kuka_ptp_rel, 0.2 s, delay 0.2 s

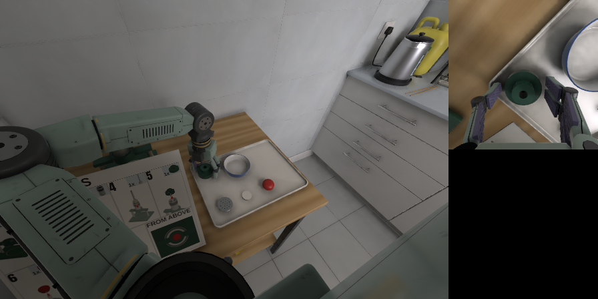R joints -37 106 99 118 80 75 -33, 630 -154 24, 0 0 -100, -71 -71 0, 81. Torso joints 605. Base. Head -26 47. Camera 228 -36 574, 61 -31 -73, -45 -90 0

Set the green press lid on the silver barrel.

GRIP(57.7)
